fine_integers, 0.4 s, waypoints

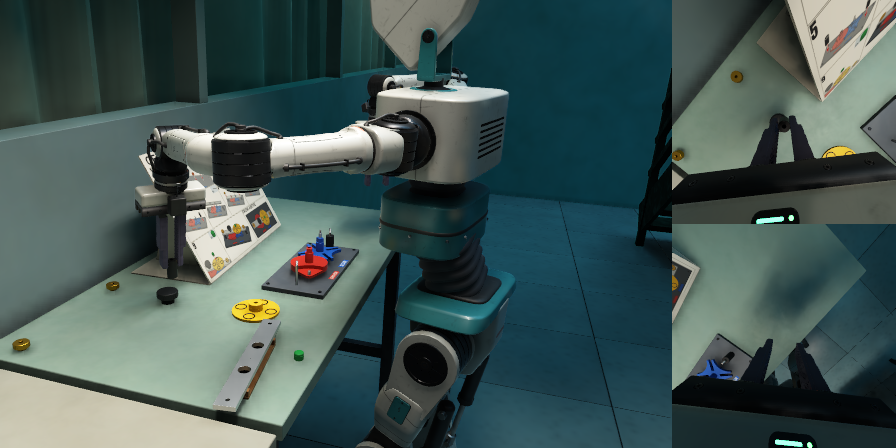R 299 -212 167, 0 0 -100, -70 -71 0, 42. L 465 401 89, 13 -5 -99, -42 -91 -1, 20. Base. Camera -387 1173 541, 48 -82 -31, -86 -52 3
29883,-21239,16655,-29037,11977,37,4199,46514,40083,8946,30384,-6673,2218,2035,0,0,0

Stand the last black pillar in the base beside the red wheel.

29894,-21240,16657,-29036,11976,21,4199,38705,32101,10672,26860,-14814,1922,0,-5,2,1
